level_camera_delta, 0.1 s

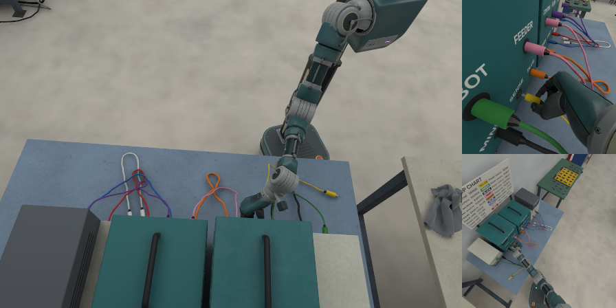R 153 1046 290, 7 86 -51, -100 8 1, 5, tips 17 33 124, 15 61 125, 7 45 63, -10 43 56, -22 42 51. Base. Camera 1108, 7 87 49, 100 -8 0

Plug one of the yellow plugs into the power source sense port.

R500501497501498500495t501511497i502488496m500500500r500500500l501499501 B500500500
